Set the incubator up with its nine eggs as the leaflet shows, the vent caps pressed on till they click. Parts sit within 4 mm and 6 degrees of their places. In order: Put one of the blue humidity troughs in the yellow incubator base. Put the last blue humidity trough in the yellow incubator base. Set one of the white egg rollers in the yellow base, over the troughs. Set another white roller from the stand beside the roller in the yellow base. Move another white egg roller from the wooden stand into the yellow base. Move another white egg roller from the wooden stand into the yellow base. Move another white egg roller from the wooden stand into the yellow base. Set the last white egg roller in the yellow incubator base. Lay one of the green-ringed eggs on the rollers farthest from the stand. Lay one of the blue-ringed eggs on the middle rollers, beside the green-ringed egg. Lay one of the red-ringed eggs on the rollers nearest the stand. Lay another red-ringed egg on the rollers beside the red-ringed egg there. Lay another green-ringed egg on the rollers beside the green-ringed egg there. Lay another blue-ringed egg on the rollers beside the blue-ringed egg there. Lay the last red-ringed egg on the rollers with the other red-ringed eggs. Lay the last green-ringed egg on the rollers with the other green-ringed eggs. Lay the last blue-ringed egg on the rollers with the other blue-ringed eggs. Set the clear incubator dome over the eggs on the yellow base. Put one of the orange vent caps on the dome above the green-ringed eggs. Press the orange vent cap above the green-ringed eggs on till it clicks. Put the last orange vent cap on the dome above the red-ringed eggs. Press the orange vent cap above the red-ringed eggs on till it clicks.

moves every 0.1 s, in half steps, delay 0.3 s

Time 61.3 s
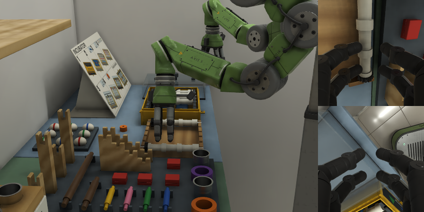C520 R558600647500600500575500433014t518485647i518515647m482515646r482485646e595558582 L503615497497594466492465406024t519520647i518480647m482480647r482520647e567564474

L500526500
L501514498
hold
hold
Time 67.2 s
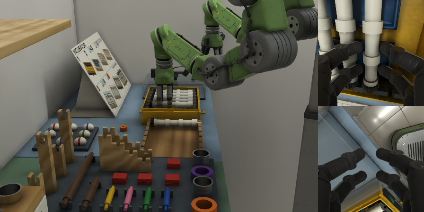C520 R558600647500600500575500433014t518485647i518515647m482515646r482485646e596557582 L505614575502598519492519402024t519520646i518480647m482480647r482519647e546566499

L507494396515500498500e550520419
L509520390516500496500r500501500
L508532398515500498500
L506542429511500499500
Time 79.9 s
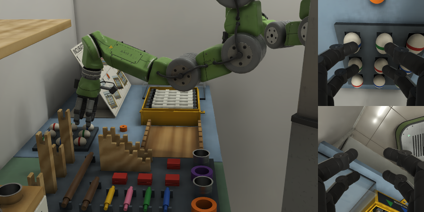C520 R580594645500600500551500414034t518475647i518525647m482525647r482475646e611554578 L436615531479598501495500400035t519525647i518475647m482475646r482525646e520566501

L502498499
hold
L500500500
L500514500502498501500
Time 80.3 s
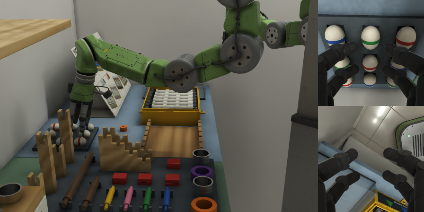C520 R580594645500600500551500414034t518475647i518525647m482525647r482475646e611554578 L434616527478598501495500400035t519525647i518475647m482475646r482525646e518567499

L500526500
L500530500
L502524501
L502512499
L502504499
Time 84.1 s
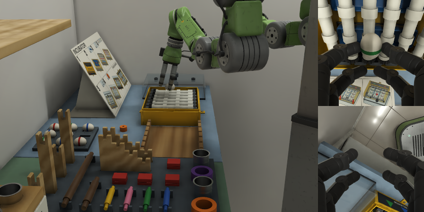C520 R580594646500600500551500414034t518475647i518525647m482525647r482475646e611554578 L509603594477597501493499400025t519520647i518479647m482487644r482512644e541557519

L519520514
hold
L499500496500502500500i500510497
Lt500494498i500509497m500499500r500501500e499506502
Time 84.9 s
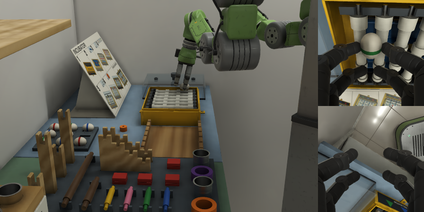C520 R580594646500600500551500414034t518475647i518525647m482525647r482475646e611554578 L522607605478597501492500400025t519520647i518479647m482487644r482512644e545556528

L497512497t500492497m500503499
L497516497
L497518497t500493498i500510497m500501500
L499514498t500494498i500509497m500499500r500501500
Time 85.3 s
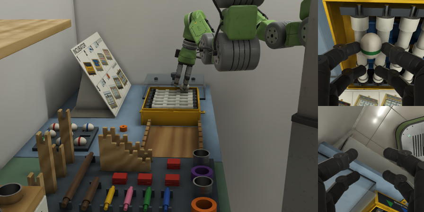C520 R581594646500600500551500414034t518475647i518525647m482525647r482475646e611555578 L521607606478597502492500400025t519520647i518479647m482487645r482513644e545556528

Lm500498500r500502500
Lt500494499i500507498m500497501
Lt500493498i500508497m500499500
Lt500494498i500507498m500501500r500499500
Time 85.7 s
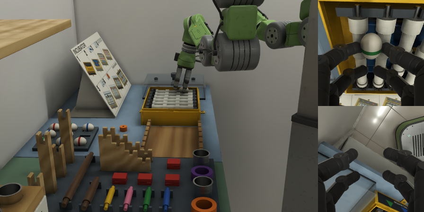C520 R580594646500600500551500414034t518475647i518525647m482525647r482475646e611555578 L521611606478597502492500400025t519520647i518479647m482488644r482512644e545558528

Lt500498499i500502500r500499500
Lt500501500i500499500m500500499r500501500
Lt500501500i500498500m500498500
Lt500501500i500498500m500497500r500503500
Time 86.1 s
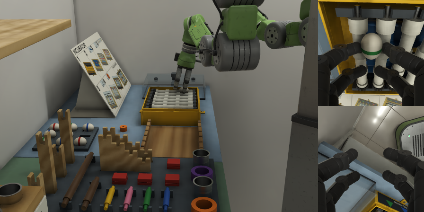C520 R580594646500600500551500414034t518475647i518525647m482525647r482475646e611555579 L521611605478597502492500400025t519521647i518480646m482487644r482513644e545558528

Lt500502499i500497500m500496500r500503500
Lt500504499i500495500m500495500r500504500
Li500497500
Lt500501500m500495501r500506501
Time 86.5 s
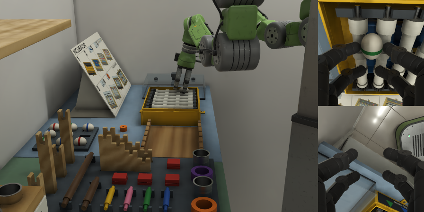C520 R580594646500600500551500414034t518475647i518525647m482525647r482475646e611555579 L521611606478597502492500400029t519523647i518478647m482485644r482514644e545558528

Lm500495502r500507502
L501496498m500495502r500506502
L501482498r500504501
L495468495m500497501
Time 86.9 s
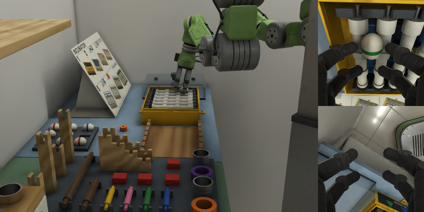C520 R581594646500600500551500414034t518475647i518525647m482525647r482475646e611555578 L521611606478597502492500400036t519526646i518474647m482480644r482519645e545558528

L469458477
L440460456r500501500
L418476439
L405494431500498500500
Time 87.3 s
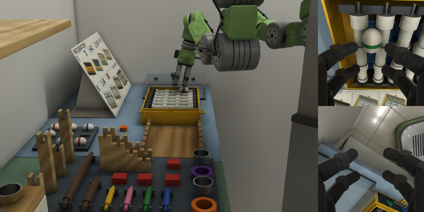C520 R581594646500600500551500414034t518475647i518525647m482525647r482475646e611555578 L520607605478597502492500400035t519526646i518474647m482475646r482524646e545556528

L399506430
L399508432
L401508432
L401508430499498502500
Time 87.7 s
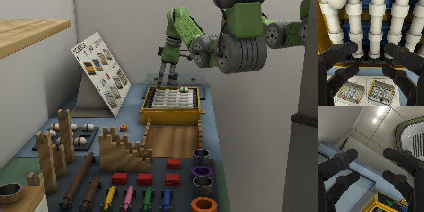C520 R580594645500600500551500414034t518475647i518525647m482525647r482475646e611555578 L502603593478598502492500400035t519526646i518474647m482475647r482525646e540557521

L401508430
L401508430
L401508430
L401506430
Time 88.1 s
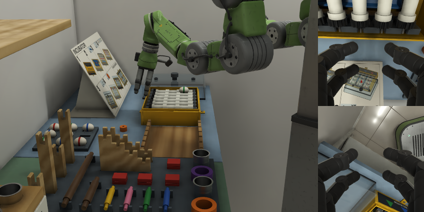C520 R580594646500600500551500414034t518475647i518525647m482525647r482475646e611555579 L481605579478598502493500400035t519526646i518474647m482475647r482525646e535560514

L403506431499498502500
L403508431
L401508432
L401506432
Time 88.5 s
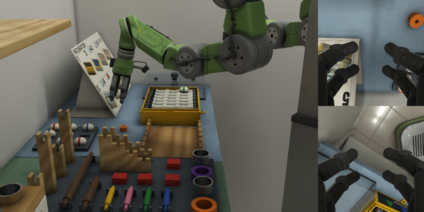C520 R580594646500600500551500414034t518475647i518525647m482525647r482475646e611555578 L460606565478598502493500400035t519526646i518474647m482475647r482525646e528561511

L401506430499498502500
L401506430
L401506432
L403508433
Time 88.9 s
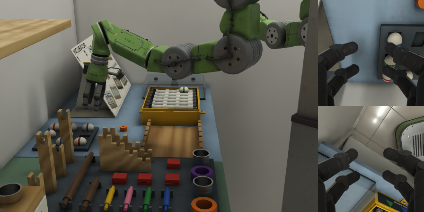C520 R580594646500600500551500414034t518475647i518525647m482525647r482475646e611555578 L439608551478598502494500400035t519526646i518474647m482475647r482525646e518560509

L403512433
L410516437499498502500
L432522454
L460528472
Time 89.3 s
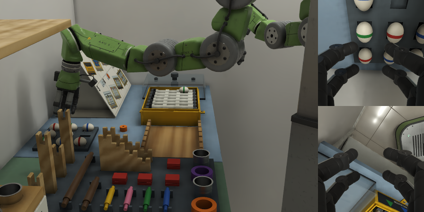C520 R580594645500600500551500414034t518475647i518525647m482525647r482475646e611555578 L418611537478598501495500400035t519526646i518474647m482475647r482525646e504557507

L484520489
Le493512502
hold
hold
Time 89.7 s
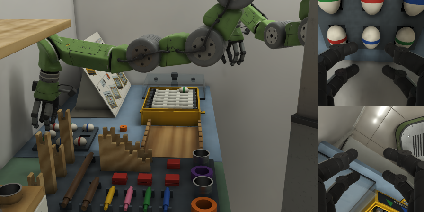C520 R580594645500600500551500414034t518475647i518525647m482525647r482475646e611555578 L405616528478598501495500400035t519526646i518474647m482475647r482525646e493553505

L501514502502500501500
L499528504
L499532502
L502524501
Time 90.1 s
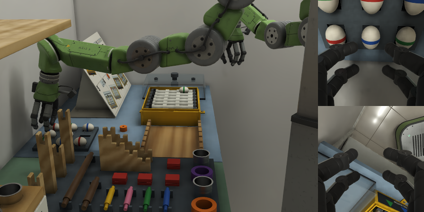C520 R580594645500600500551500414034t518475647i518525647m482525647r482475646e611555578 L405616529478597501495500400035t519526646i518474647m482475647r482525646e492554505

L504514499
hold
hold
hold
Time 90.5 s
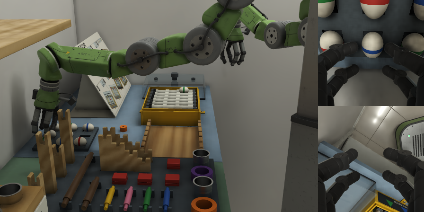C520 R580594645500600500551500414034t518475647i518525647m482525647r482475646e611555578 L404623529478598502495501400035t519526646i518474647m482475647r482525646e492556505

Lt500498500i500503500m500503500r500498500
Lt500495500i500505500m500505500r500496500
Li500505500
Lt500496500i500505500m500505500r500496500
Lt500499500i500501500m500501500r500500501
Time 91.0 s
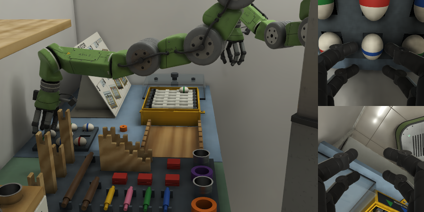C520 R580594645500600500551500414034t518475647i518525647m482525647r482475646e611555578 L404623529478597502495501400034t519525646i518475647m482475647r482525646e492556505

Lt500496499i500506498m500505498r500496499
Lt500493497i500511496m500509496r500491497
Lt500491497i500514495m500511496r500488496
L502494499
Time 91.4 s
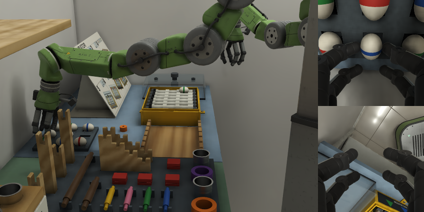C520 R580594645500600500551500414034t518475647i518525647m482525647r482475646e611555578 L404623529478597502495501400027t519522647i518478647m482480647r482521646e492556505

L502474499t500490497i500514496m500506499r500494498
L508452502
L531432515r500499500
L558426529e541504508
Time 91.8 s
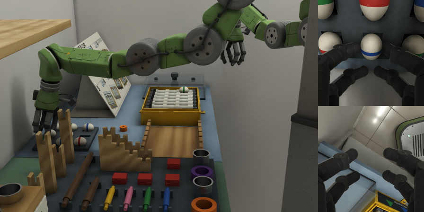C520 R580594645500600500551500414034t518475647i518525647m482525647r482475646e611555578 L404623529478597502495501400025t519521646i518480646m482490643r482511643e492556505

L585442543500502500500t500491497m500499500r500501500e559520511
L604468553t500492497i500512496m500498500r500502500
L615488558t500493498m500497501r500502501
L615492558
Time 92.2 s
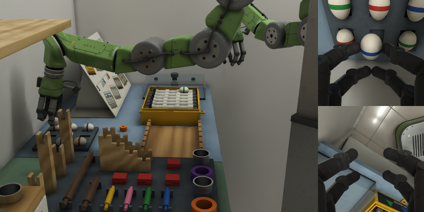C520 R580594645501600500551500414034t518475647i518525647m482525647r482475646e611554578 L410611532477597502495501400025t519520646i518479646m482493642r482509643e497556505

L613494557t500491497i500513496m500501500r500499500
L613496557499502498500
L613496557
L615494558t500492497i500512496m500499500r500501500
